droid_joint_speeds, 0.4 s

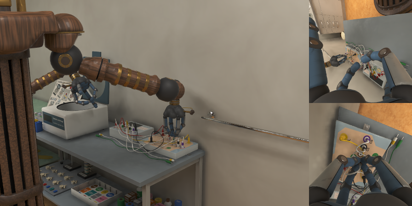R joints 37 70 -93 76 72 -83 -112, 781 -225 107, 0 0 -100, -89 46 1, 6, tips 0 -13 178, 12 0 178, -1 12 177, -13 -1 179. L joints 83 48 -82 122 94 -91 -8, 521 228 276, 0 -71 -71, -70 50 -50, 12, tips 0 16 163, 145 0 159, 0 -16 163, -146 0 157. Torso joints 433. Base. Camera -650 -1413 755, 71 66 -24, 68 -73 -1

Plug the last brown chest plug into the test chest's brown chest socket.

[-0.02, -0.05, -0.01, -0.06, -0.03, 0.04, -0.03, 1.00, 0.000, 0.000, 0.000, 0.000, 0.000, 0.000, 0.000, 0.000, 0.000, 0.000, 0.000, 0.000, 0.00, 0.00, 0.00, 0.00, 0.00, 0.00, 0.00, 0.94, 0.000, 0.000, 0.000, 0.000, 0.000, 0.000, 0.000, 0.000, 0.000, 0.000, 0.000, 0.000, 0.000, 0.000, 0.000, 0.000]
